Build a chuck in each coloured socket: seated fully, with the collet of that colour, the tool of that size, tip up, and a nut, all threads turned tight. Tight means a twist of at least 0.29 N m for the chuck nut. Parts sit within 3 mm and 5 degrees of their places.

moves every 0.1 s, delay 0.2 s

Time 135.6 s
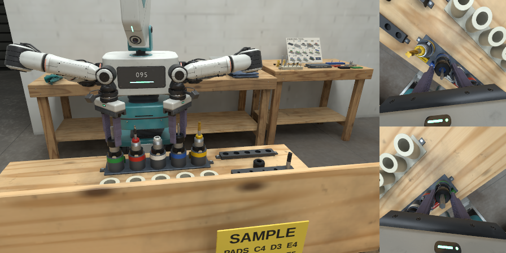C522 R426622495500600500437500577050e353539496 L489622505500600500466500406059e559545529

R502500500500554500500e503488505 L500500500500447500500e497491502
R502500500500554500500 L500500500500446500500
R502500500499554499500 L500500500500446500500
R501500499499554499500e504487505 L501500500500446500500e497491502
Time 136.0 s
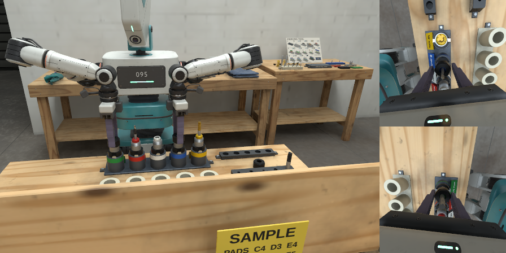C522 R426622495500600500514500599050e354534498 L489622505500600500545500411059e558541530

R501500499500554500500 L500500499500446500500
R501500499500554500500 L500500500500447500500
R501500499500554500500e506486507 L500501500500447500500e496489503
R501500499499553500500 L500500500500446500500
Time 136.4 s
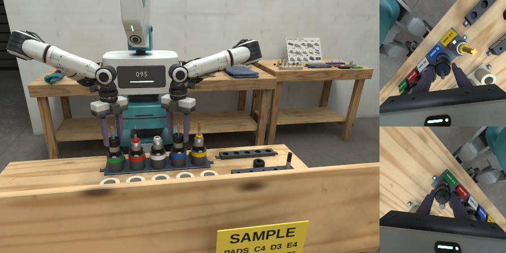C522 R426622495500600500582500557050e355529500 L489622505500600500596500473059e557538531

R501500499499553500500 L500500500500446500500
R501500499500554500500 L501500500500446500500
R500500499500554500500e510484509 L500500499500446500500e493487503
R500500499500554500500 L500500500500447499500
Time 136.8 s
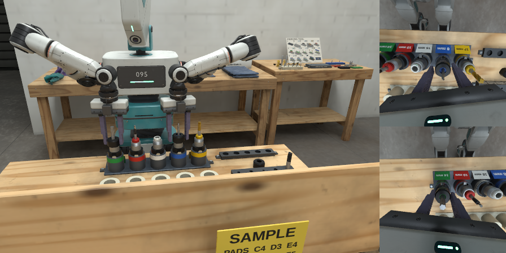C522 R426622495500600500598500479050e358523503 L489622505500600500585500552059e556533532

R500500499500554500500 L500500500500447500500
R500500499500550500500 L500500500500450500500
R500500499500531500500 L500500500500469500500
L500500500500489500500
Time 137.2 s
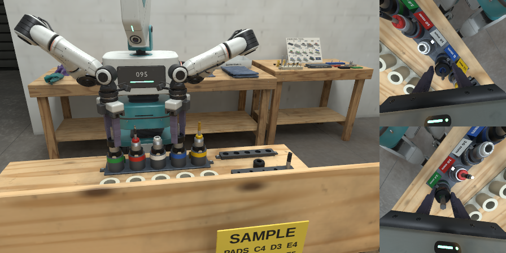C522 R426622495500600500552500414050e363516508 L489622505500600500521500598059e553528534

hold
R500500499500500500500
R500500499500500500510 L500500499500501500460
L500500499500501500460
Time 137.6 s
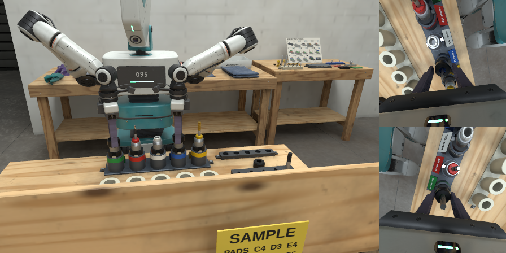C522 R426622495500600500535500406050e363515508 L489622505500600500502500600059e553527534

L500500500500500500460
hold
L500500500500500500490
L500500500500500500490
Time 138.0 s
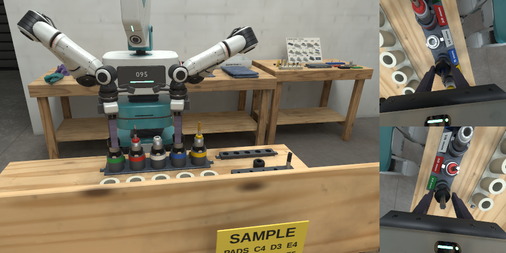C522 R426622494500600500535500406060e363515508 L489622505500600500503500600049e553528534

L500500500500500500490
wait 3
R500500500500497500500 L500500500500504500500
R500500500500479500500 L500500500500523500500e501503499
R500500500500461500500 L500500500500543500500
R500500500499453500500 L500500500500552500500
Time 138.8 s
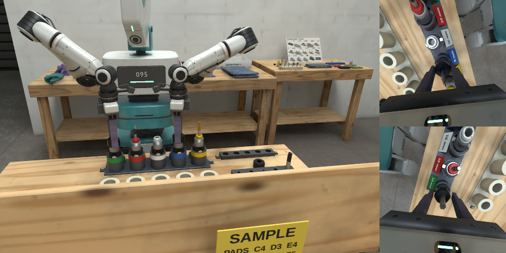C522 R426622495500600500548500412060e362517507 L489622505500600500518500598049e553528534

R500500500499451500500e493512493 L500500500500554500500
R500500500500451500500 L500500500500554500500
R500500500500451500500 L500500500500553500500e503509497
R499500500500451500500 L500500500500553500500
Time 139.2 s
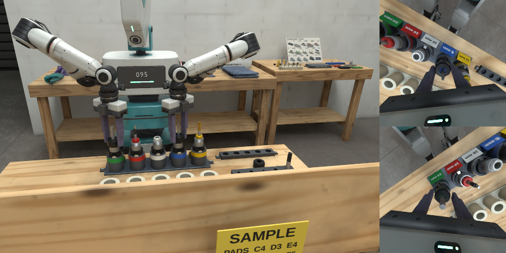C522 R426622495500600500594500467060e359523504 L489622505500600500583500555049e556534532

R500500500500452501500 L500500500500554500500
R500500500500452500500e497510495 L500500500500554500500
R500500500500451500500 L500500500500554500500
R500500500500451500500 L500500500500554500500e502507498
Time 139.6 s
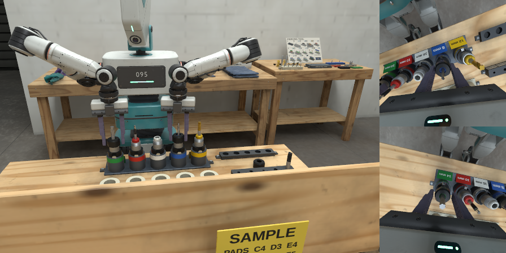C522 R426622495500600500592500540060e356528501 L489622505500600500597500477049e557538531

R500501500500451500500 L500500500500554500500
R500500500500451500500 L500500500500554500500
R500500501500455500460 L500500500500554500500
R500500500500472500460 L500500500500554500500e500506498
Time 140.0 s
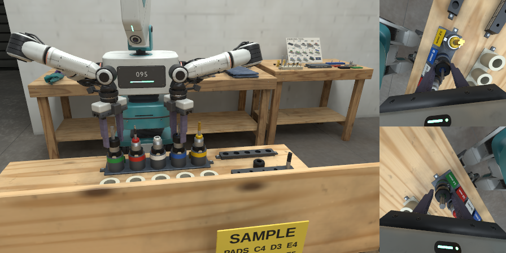C522 R426622495500600500540500592060e354534498 L489622505500600500549500413049e559542530

R500500500500491500460 L500500499500554500500
R500500500500499500500 L500500499500554500500
L500500499500553500500e501506498
R500500500500500500460 L500500499500553500500
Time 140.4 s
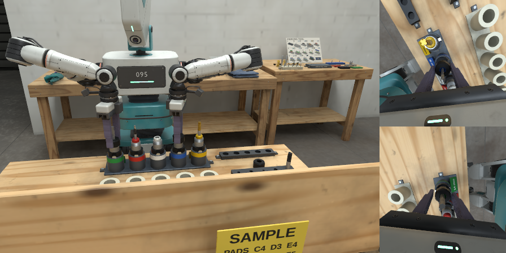C522 R426622495500600500516500599050e353536498 L489622505500600500469500405049e559546529

R500500500500504500490e502496502 L500500499500554500500
R500500500500520500490e503493503 L500500499500554500500
R500500500500537500490 L500500499500554500500
R500500500500545500500 L500500499500554500500e501505499
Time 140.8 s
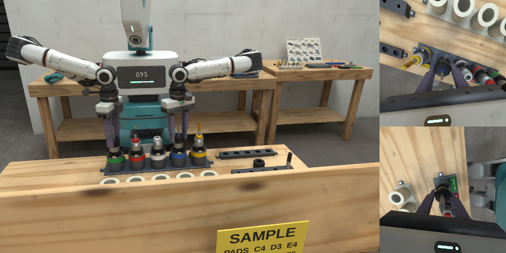C522 R426622495500600500529500596050e354534498 L489622505500600500409500458049e560549528

R500500500500546500500e504488505 L500500499500554500500
R500500500500547500500 L499500499500554500500
R500500500500547500500 L499500499500554500500
R500500500500546500500e505488506 L499500499500554500500e501506499
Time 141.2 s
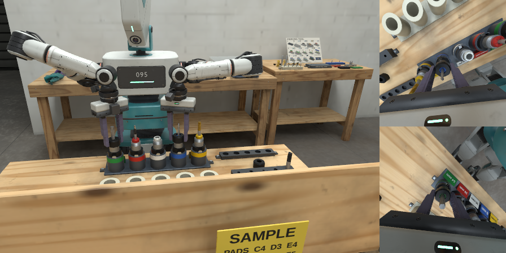C522 R426622495500600500584500555050e356529500 L489622505500600500407500538049e560552527

R500500500500546499500 L499500499500550500500
R501500500500547499500 L499500499500531500500
R501500500500545500500 L499500499500511500500
R501500500500538499500e506488506
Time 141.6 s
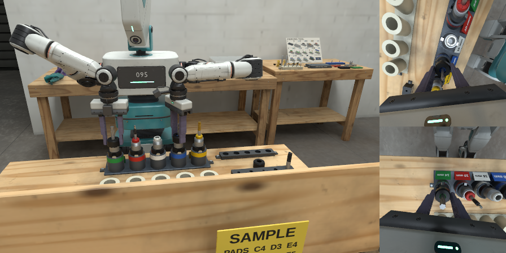C522 R426622495500600500599500487050e358525503 L489622505500600500451500587049e560554527

R501500500500529499500
R501500500500517500500
hold
hold
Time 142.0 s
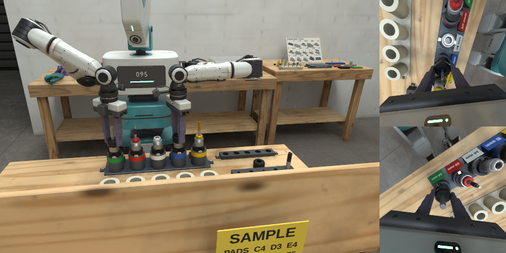C522 R426622495500600500585500447050e360521504 L489622505501600500453500588049e560554527

R501500499500512500500 L499500499500499501510
R501500499500521500500
R501500500500515500500 L499500499500500500500
hold
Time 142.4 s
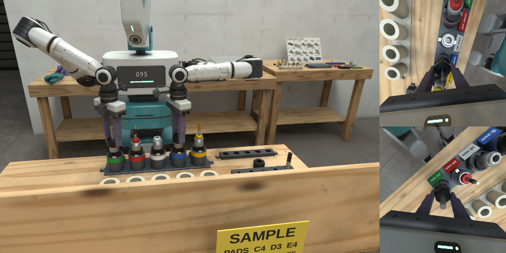C522 R426622495500600500575500434049e361520505 L489622505500600500452500588049e561554527

hold
hold
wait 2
R501500499500511500500
R501500499500520500500
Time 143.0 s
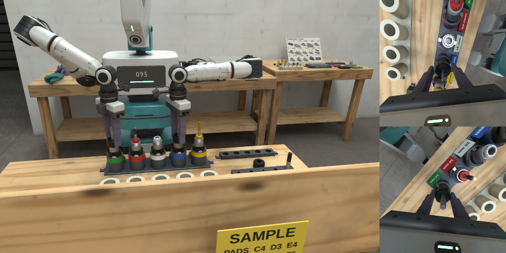C522 R426622495500600500572500430048e361519505 L489622505500600500453500588059e560554527

R501500500500515500500
R501500499500507500500
hold
hold
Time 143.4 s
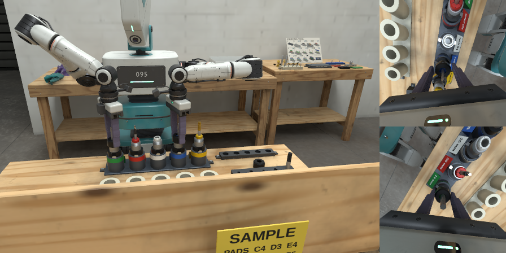C522 R426622495500600500559500419049e362518506 L489622505500600500453500588059e560554527

R501500499500502500510 L500500500500479500500
L500500500500458500500e500493502
L500500500500452500500
L501500500500452500500
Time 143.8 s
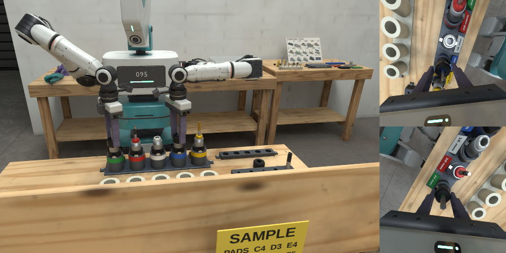C522 R426622495500600500559500419049e362518506 L489622505500600500434500575059e560553527

L500500500500451500500
R499498501500501500500 L500501501500451500500e500493502
R499485501 L500500500500451500500
R500471500500499500500 L500500500500451500500
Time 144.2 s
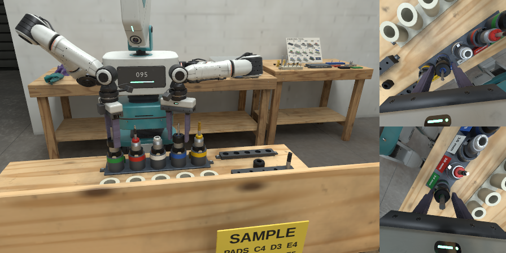C522 R426622494500600500557500418059e362518507 L489622505500600500401500511059e560550528

R500459500500494500500 L500500500500451500500e500493502
R500451499500489500505 L500500500500451500500
R497450494500486500500 L500500500500451500500
R492456486500484500500 L500500500500451500500
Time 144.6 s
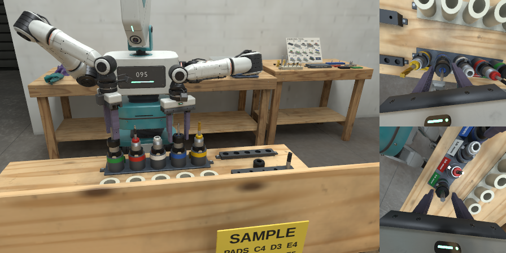C522 R426608494500600500562500422059e357515512 L489622505500600500420500440059e560548528

R484475472501484500500 L500500500500451500500e499491503
R478495459501485501500e490514492 L500500500500455500460
R476511454500485501500e492517488 L500500499500472500460
R477520456499486500500e492519486 L500500500500491500460
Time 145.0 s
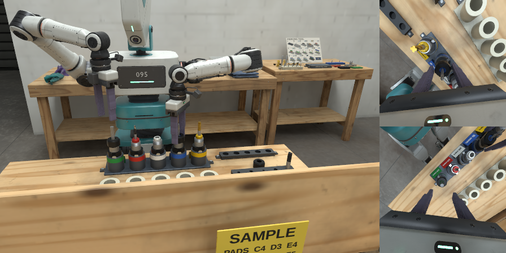C522 R421593486501600500579500438064e351518512 L489622505500600500481500402059e559544529

R477526458499486500500 L500500500500499500460
R478529459499486501500 L500500500500500500490
R478529459499486501500 L500500500499500500490
R478529459499486500500 L500500500500504500490
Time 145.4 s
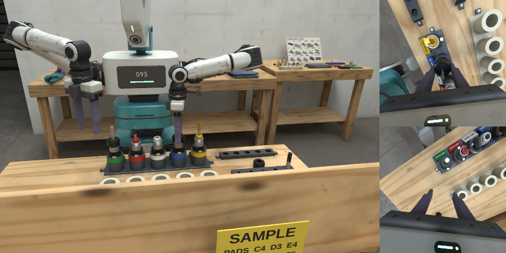C522 R411601466500600501590500457064e348527506 L489622505500600500498500400049e559544529

R478529459499486500500 L500500500500522500500
R479528459499486500500 L500500500500540500500
R479528459499486500500 L500500500500548500500
R479528459499486500500 L500500500500550500500e501506499
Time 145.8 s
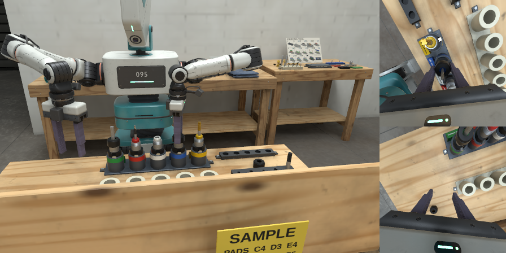C522 R401614448500600501597500477064e348537499 L489622505500600500475500403049e559546529

R479528460499486500500 L500500500500550500500
R480528460499486500500 L500500500500550500500
R480529460499486500500 L500500500500550500500e501505499
R482530463499487501500 L499500500500550500500
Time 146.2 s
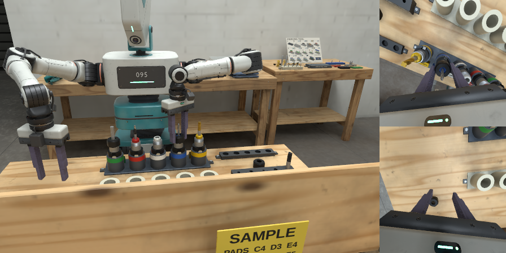C522 R392626431500600501600500498064e354548492 L489622505500600500415500447049e560549528

R486526470498489501500 L499500500500550500500
R491521479498492500500 L499500500500549500500e502505499
R495512489499496500500 L499500500500541500500
L499500500500530500500
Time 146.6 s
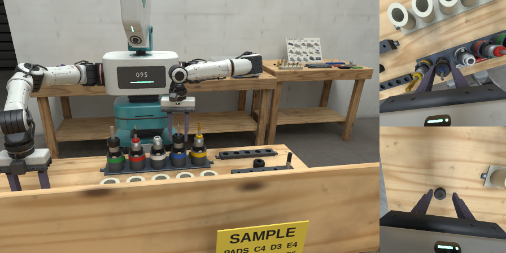C522 R384638417500600501599500517064e363559487 L489623505500600500402500520049e560552527

L499500500500517500500
hold
hold
hold
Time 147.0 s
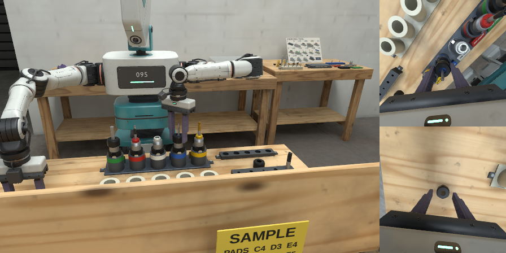C522 R384640415500600500598500519064e364560486 L489623505500600500416500554048e560553527

R501500498 L500500500500511500500
R502502497 L500500500500520500500
R502510498 L500500500500515500500
R501519499
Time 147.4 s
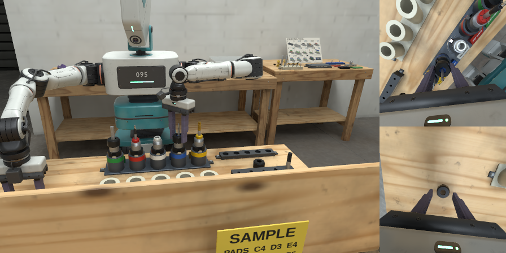C522 R384641414500600500598500518064e365561486 L489623505500600500424500565049e561553527

R500522500
R500519500
R500512500
R500506499
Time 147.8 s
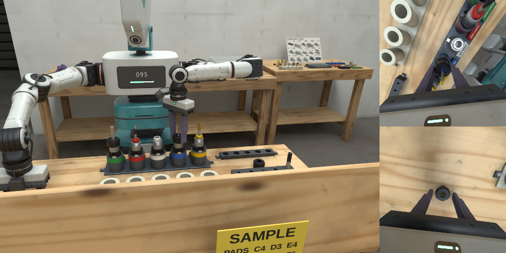C522 R384649414500600500598500518064e366565485 L489623505500600500426500568049e561554527

R500503499
R500501500
hold
R500500500500500500460
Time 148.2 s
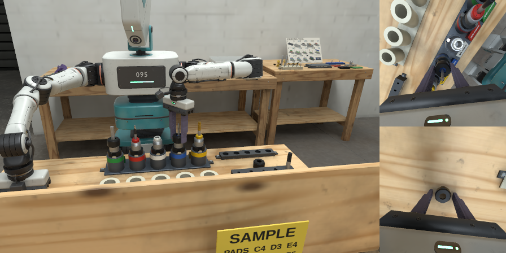C522 R384651414500600500598500518064e366567485 L489623505500600500426500568049e561554527

R500500500500500500460
R500500500500500500460
R500500500
R500500500500500500490
R500500500500500500490
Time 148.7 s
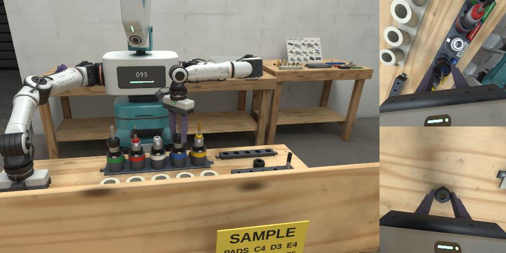C522 R384651414500600500598500518049e366567485 L489623505500600500427500568049e561554527

R500500500500500500490
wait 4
R500496500 L500500500500503500510
R500490501500499500500
R503477504500493500500
R507466509500487500500e489473506
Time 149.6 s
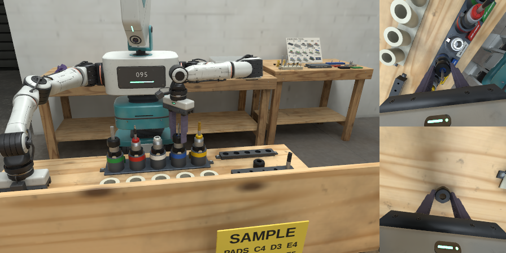C522 R384649414500600500598500519050e366565485 L489623505500600500427500568049e561554527

R516466520500484500500
R523472532501483500500 L500497500
R527476538501483500500 L499485500e499489502
R529477539501483499500 L500471500500499500500
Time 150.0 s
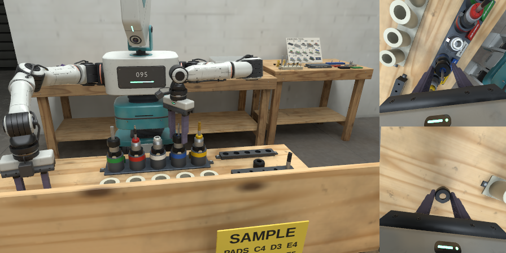C522 R391636423499600500591501541050e358553489 L489622505500600500428500570059e561554527

R529478539501483499500 L500458500500493500500
R529478539501483500500 L501451500500488500506
R530478540501483500500 L507451500500485500500
R530478540501482500500 L515457501501484500500e504481516
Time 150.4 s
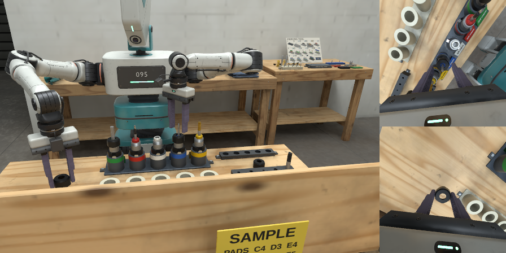C522 R403626440500600499577501563050e353544494 L489605504500600500422500562059e560545530

R530478539501482500500 L531473500501484500500e515492524
R530478539501483500500 L547490499500484499500e525507531
R530477539501483499500 L554499500500485499500e527514535
R529478539501483499500 L554501500500485500500
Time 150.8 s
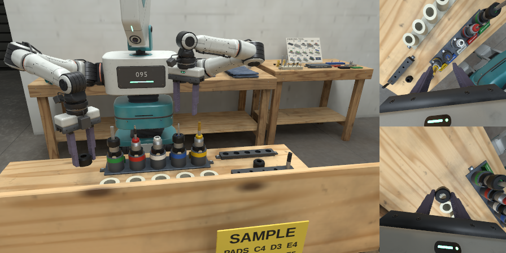C522 R416616457499600500558501582050e353538497 L502592504500600500409500541065e566542540

R528478539501483500500 L552504499500485500500
R529478539500482500500 L551511500500485499500
R530478539500482500500e517483503 L547522500500485499500
R529479539501483500500e520483503 L542531500500485499500
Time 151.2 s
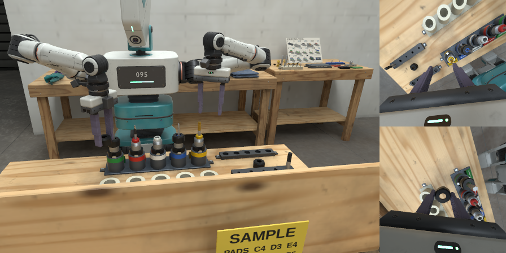C522 R429607475500600499533501594050e358532498 L525595504499600500402499519065e576551555

R529483539501483500500 L539536499500485499500
R528488538501484500500 L538537499500485499500
R524493532501487500500 L538537500500486499500
R518498524500490499500 L538536500500486499500
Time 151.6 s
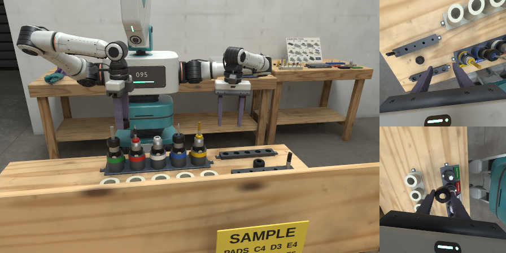C522 R442599492499600500508500600050e367525499 L543610504499600500400499496065e580560567

R510500512500495499500 L538536499500485499500
L538536499499485499500
R500499500501500500500 L537537499499486500500
L534536500499486500500
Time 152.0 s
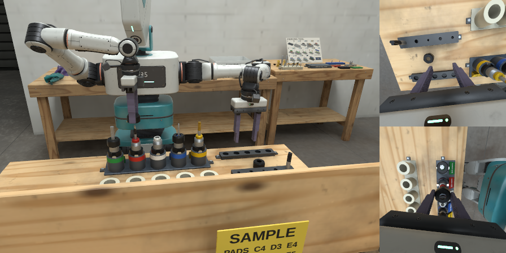C522 R447598498500600500499500600050e372524498 L560626504500600500404500474065e582566575

L527531500500488499500
L518524500500492499500
L508513499499496499500
hold
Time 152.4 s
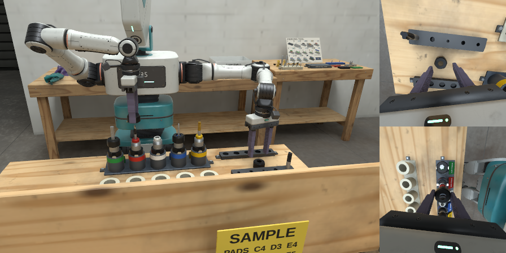C522 R447598498500600500498500600050e372524498 L572640504500600501410500457065e582568578

hold
L500499500500500500500
R500500500
R500501500 L500501500
R500506500 L500509500
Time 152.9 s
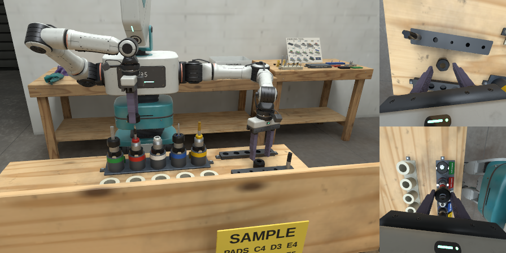C522 R447598498500600500499500600050e372524498 L573641504500600500410500456065e582568578

R501513500 L500518500
R501519500 L500520499
R500524500 L500518499
R499531500e504508494 L500512500
